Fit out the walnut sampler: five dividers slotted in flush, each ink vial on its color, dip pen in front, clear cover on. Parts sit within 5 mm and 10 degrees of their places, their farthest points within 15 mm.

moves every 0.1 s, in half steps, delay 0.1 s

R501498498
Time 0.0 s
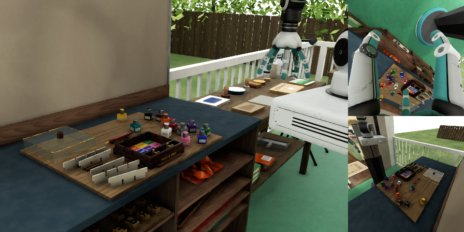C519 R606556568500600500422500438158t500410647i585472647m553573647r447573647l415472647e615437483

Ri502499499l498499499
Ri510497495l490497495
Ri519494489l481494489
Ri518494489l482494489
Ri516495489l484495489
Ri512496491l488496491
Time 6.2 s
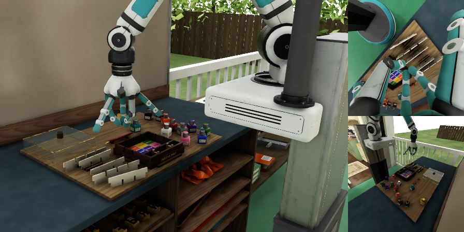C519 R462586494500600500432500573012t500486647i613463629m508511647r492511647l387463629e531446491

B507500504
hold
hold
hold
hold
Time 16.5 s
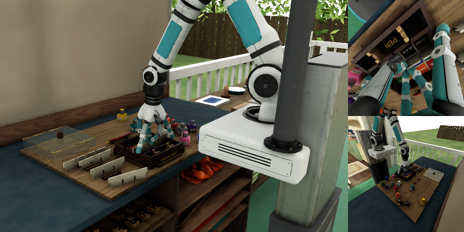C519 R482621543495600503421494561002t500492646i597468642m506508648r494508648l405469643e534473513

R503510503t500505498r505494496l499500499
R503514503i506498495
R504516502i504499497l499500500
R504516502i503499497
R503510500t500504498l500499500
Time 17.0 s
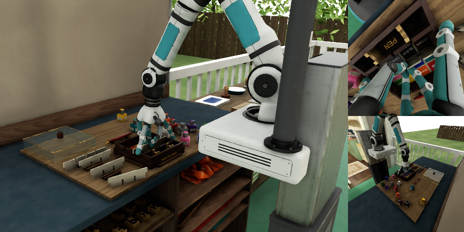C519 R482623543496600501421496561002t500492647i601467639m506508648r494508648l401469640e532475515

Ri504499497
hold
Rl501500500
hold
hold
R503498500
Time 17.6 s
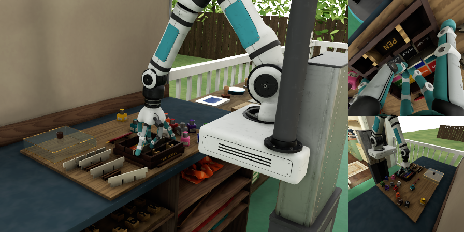C519 R482624543495600500421496561002t500492647i603467638m506507648r494507648l400468639e532475515

hold
hold
Rt500505497
R503498500r504495496
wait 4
R503500500t500503499m498497499r502497499l500499500
R506504500t500499500i501500500m500499500r500499500l500500501
R506506500m501500500r499500500l501500500
Rt500499500m500501500r499501500l501501500
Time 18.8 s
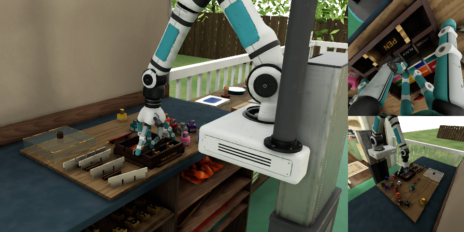C519 R482624543495600500421496561004t500491647i603467638m507508649r493508649l399467639e532475515

Rt500499500i500499500m500501499r499501499
Rt500498500i498500501m501501499
Rt500495500i499500501m503504499r497504499
Ri505499496m503505499r497505499l497499498
Ri508498493m502503499r498504499l490496493
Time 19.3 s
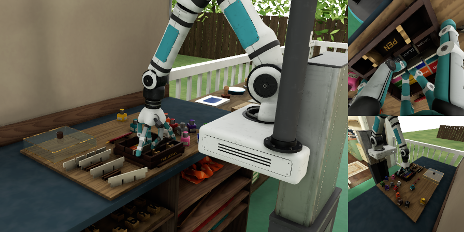C519 R482625543496600500421496561011t500487647i603466638m509511648r491510647l400468638e531475516

Rt500499499i506498495m500501499r500501499l492496494
Rr501499500l493497495
R503496500m499499500l495498496
R501488499i504499496r501499500
R500476500
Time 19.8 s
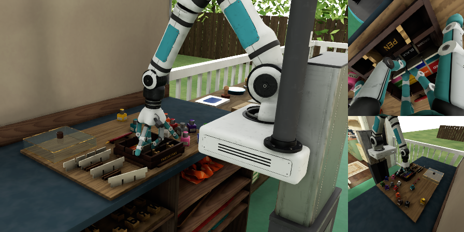C519 R482624543496600500421496561014t500486646i610464632m509512647r491512647l389464630e531475516

R492464497i503499497
R476456489499500499500
R454464479
R429482469500500497500
R414494462i504499496
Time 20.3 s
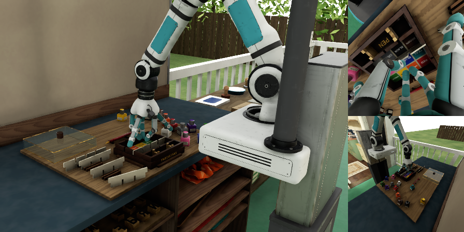C519 R474616539496600500421497561014t500485646i610464632m509512647r491512647l387463629e534473511

R410500460
R410500460500500500500
R410498460499500499500
R410498460499500499500
R411498461
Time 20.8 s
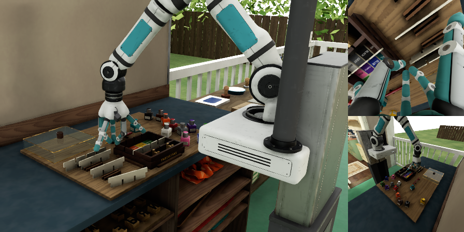C519 R448616528499600500421499561014t500485646i611464631m509512647r491512647l388463629e520480507

R417498462500500500500
R425498465
R445502475500500500500
R470510487
R490512495
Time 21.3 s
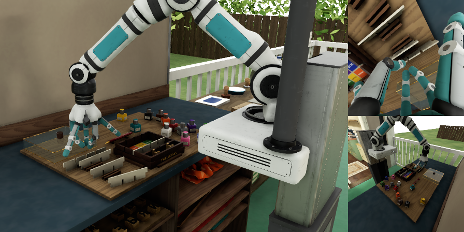C519 R428616519501600500421500561014t500485646i611464631m509512647r491512647l388463629e508491504

R500506500
hold
hold
R503506500
R503514500
R503520500
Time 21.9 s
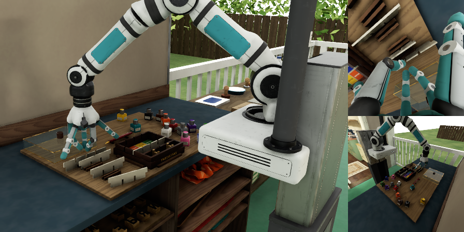C519 R427619519500600500421500561014t500485646i611464631m509512647r491512647l388463629e506493504

R503524500
R503522500
R503516500
R503508500
hold
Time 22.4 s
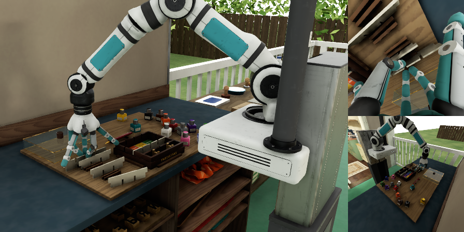C519 R427625519500600500421500561014t500485646i611464631m509512647r491512647l388463629e504496504

hold
Rt500501501i502499498m498498500r501499500
Rt500504501m497496500r503496500
Rt500505500m496496500
Rt500506500m496495500r503496500
Rt500506499m495494501r504495499
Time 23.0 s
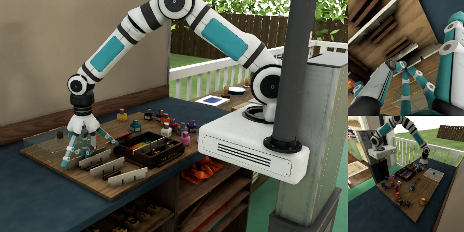C519 R427625519500600500421500561006t500489647i612464630m507509647r493509647l388463629e504496504

Rt500502500m495494501r505494501
Rt500502499m497496497
Rt500506497i499500500m495494494r504496496l501501501
R503496500t500508495i496501503m495494492r505496493l505502504
R503484500i494502505m494494494l506502506
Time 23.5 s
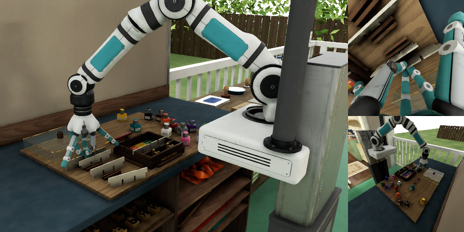C519 R427625519500600500421500561003t500491648i610464632m506507649r493507649l388464630e504496504

R504470502t500506496i496502504m495494495l506502505
R515450508i498501502r505495496l506502505
R529438517l506502505
R549446531i499500501l506502504
R569466543
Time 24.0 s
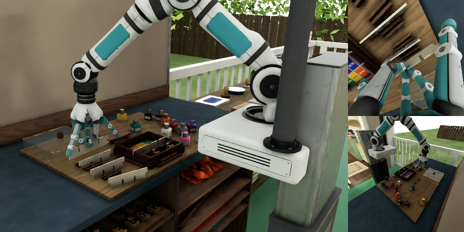C519 R431614521500600500421499561003t500492646i603467638m506507648r493508647l397467638e509490504

R581484551
R584494554l503501502
R584498554l505501503
R585498552
R586498554
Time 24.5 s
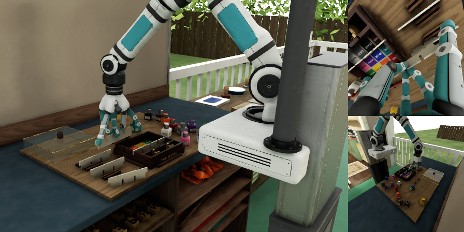C519 R453611536499600500421500561003t500492646i602467638m506507648r493508647l403469642e522479509

R584498554
R574500546
R562502539
R541508525
R521516511
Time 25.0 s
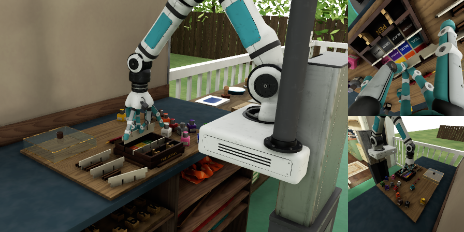C519 R472612548500600500421500561003t500492646i602467638m506507648r493508647l405469643e532474514

R508512503
hold
hold
R503500500501502501500
R504502502504502504500
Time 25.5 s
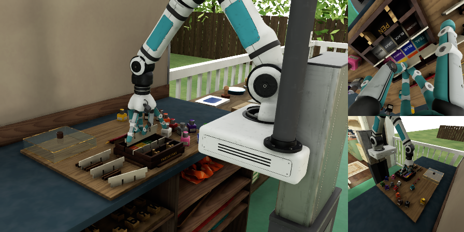C519 R474614549500600500421500562003t500492646i602467638m506507648r493508647l405469643e532475515

R504502502504502507500
R503502500504502507500
R503502500503502506500
R503502500504502504500
R504506502
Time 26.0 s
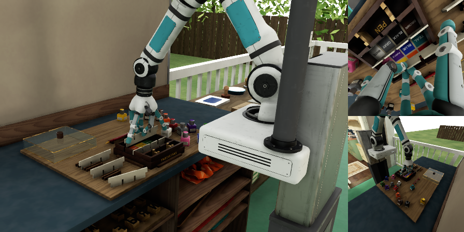C519 R474615549495600504423493563003t500492646i602467638m506507648r493508647l405469643e533474514

R503510500
R501510501
R503510500
hold
hold
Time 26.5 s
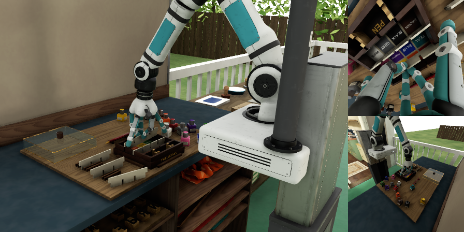C519 R474618549494600505423492563003t500492646i602467638m506507648r493508647l405469643e532475515

hold
R501498499
R499498496
hold
R501500499
hold
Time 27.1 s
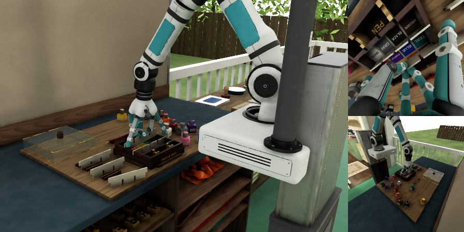C519 R473618549494600505423492563003t500492646i602467638m506507648r493508647l405469643e531475515

R504500502
R506500503
R506500503
hold
R504500502
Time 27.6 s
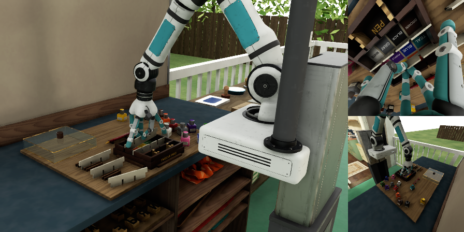C519 R474619549494600505423492563003t500492646i602467638m506507648r493508647l405469643e531475515

hold
hold
hold
R501498501497500503500
R501500501496500504500t500505498m496493496r506495496l501501500
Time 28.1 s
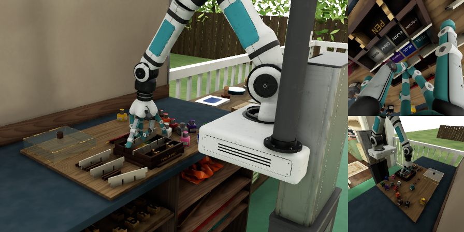C519 R474619549494600505423492563003t500492646i602467638m506507648r493508647l405469643e531475515

R501500501494500505500r505495496
R503502500494500505500
R503506500
R501508499
R501506499
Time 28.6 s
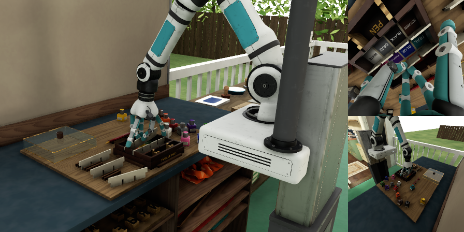C519 R474620549491600501423492564003t500492647i602467638m506507648r494508647l406470642e531476517

hold
hold
R500502497501500499500
R499500496503500497500m496495497r504496497l501500501
R499500493503500497500t500505497i501500499l500499500
